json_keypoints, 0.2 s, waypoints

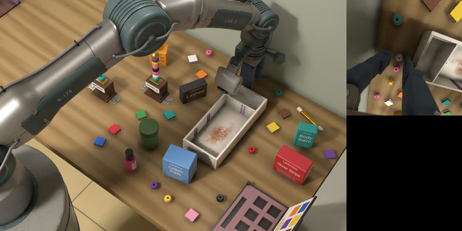R 729 -182 31, 0 0 -100, -100 -9 0, 32. Base. Camera -119 -652 1176, 44 39 -81, 66 -75 0
{"arm": {"points": [728.6, -182.1, 151.3, 754.7, -179.8, 31.4, 703.2, -184.6, 31.2]}, "base": [0.0, 0.0, 0.000]}

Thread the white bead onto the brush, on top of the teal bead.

{"arm": {"points": [731.7, -182.2, 134.6, 758.1, -180.1, 14.7, 706.6, -184.9, 14.5]}, "base": [0.1, 0.2, 0.000]}
